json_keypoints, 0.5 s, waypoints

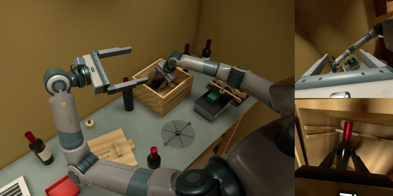R 837 -45 46, 33 29 -90, -86 -29 -41, 63. L 511 210 528, 3 -99 -14, -96 1 -27, 128. Base. Camera -34 425 989, 61 -29 -73, -45 -90 -2
{"right": {"points": [797.0, -80.4, 153.5, 872.6, -33.0, 63.1, 800.7, -57.3, 28.6]}, "left": {"points": [507.9, 328.5, 544.8, 440.0, 210.6, 507.7, 582.3, 208.8, 548.3]}, "base": [0.0, 0.0, 0.000]}

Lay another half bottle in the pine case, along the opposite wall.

{"right": {"points": [781.2, -100.8, 297.5, 857.1, -50.3, 209.0, 787.3, -77.8, 172.7]}, "left": {"points": [509.1, 328.4, 544.4, 441.2, 210.6, 507.3, 583.5, 208.8, 547.9]}, "base": [0.1, 0.0, 0.000]}
